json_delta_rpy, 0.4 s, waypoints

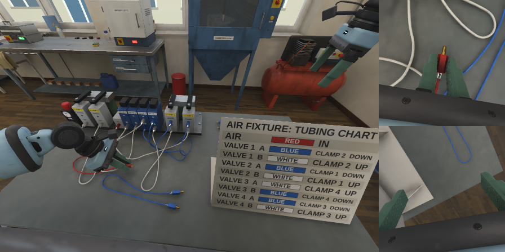R 622 -363 1190, 6 17 -98, 95 -31 0, 110. L 418 272 898, 7 -50 -86, -99 -14 0, 15. Base. Head 5 44. Camera 171 7 1367, 72 6 -70, 9 -100 0

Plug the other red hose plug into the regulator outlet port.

{"right": {"position": {"x": -0.7, "y": 0.1, "z": 0.1}, "rotation": {"roll": 0.1, "pitch": 0.0, "yaw": -0.2}}, "left": {"position": {"x": 5.8, "y": 18.3, "z": 45.4}, "rotation": {"roll": 0.1, "pitch": -0.1, "yaw": 24.8}, "grip": 0.00}, "base": {"forward": -0.3, "left": -0.1, "turn_left": 0.0}, "head": {"pan": 0.1, "tilt": -0.1}}
